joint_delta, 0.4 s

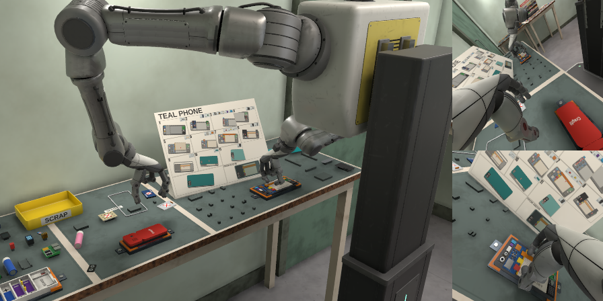R joints 21 42 -79 122 0 -82 89, 398 -133 31, -17 0 -99, 99 -4 -17, 14, tips 16 30 122, 18 72 124, 7 47 80, -11 44 71. L joints 83 64 -146 102 25 24 23, 476 311 96, 0 0 -100, 3 100 0, 63, tips 12 -11 134, 25 -91 135, 6 -90 135, -11 -43 72. Torso joints 898. Base. Camera -518 901 697, 69 -62 -37, -66 -75 2

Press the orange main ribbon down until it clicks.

R496499500489496511501501t500500500i500500500m500500500r500500500 L500500500500500500500501t500500500i500500500m500500500r500500500 B500500500
